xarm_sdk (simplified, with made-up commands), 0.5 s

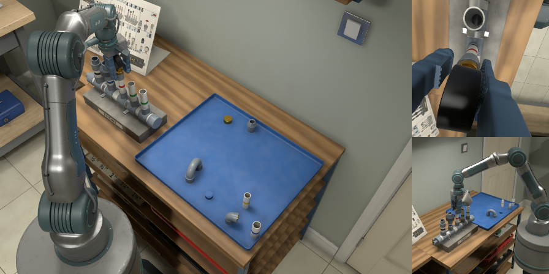R 484 338 218, 0 0 -100, -99 15 0, 39. Base. Camera -138 -607 1209, 48 40 -78, 65 -76 1
arm.set_servo_cartesian([484.2, 338.1, 217.8, 179.9, -0.1, -98.8])
arm.set_gripper_position(364)
base.move(0.0, 0.0, 0.0)

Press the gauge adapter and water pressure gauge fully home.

arm.set_servo_cartesian([485.5, 337.3, 218.6, 179.9, -0.1, -98.8])
arm.set_gripper_position(267)
